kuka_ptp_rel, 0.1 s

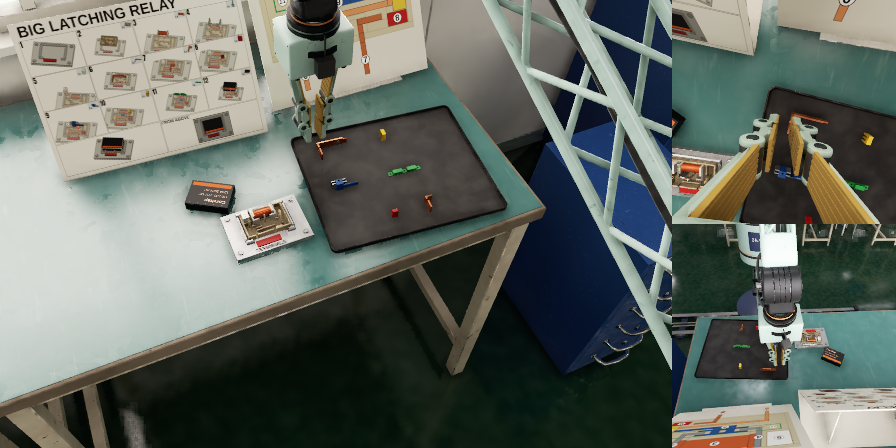R joints -4 60 76 1 44 2, 969 75 80, -1 1 -100, 3 -100 -1, 17. Torso joints 236. Camera 134 393 975, 54 -24 -81, -38 -92 2

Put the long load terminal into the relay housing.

PTP_REL {A1 0.25, A2 0.11, A3 -0.24, A4 0.13, A5 0.13, A6 0.83}
